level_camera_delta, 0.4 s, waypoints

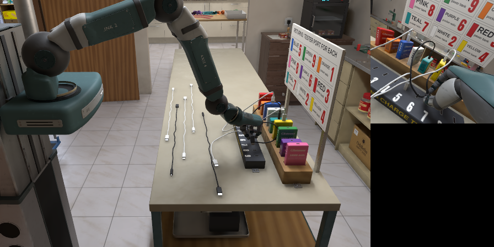R 246 573 1016, 18 94 29, 98 -19 1, 3, tips 16 34 125, 15 61 126, 7 45 63. Base. Camera 639, -1 45 89, 100 1 0

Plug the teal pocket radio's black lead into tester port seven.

R500502500501500501497t501510497i502489496m500500500 B500500499
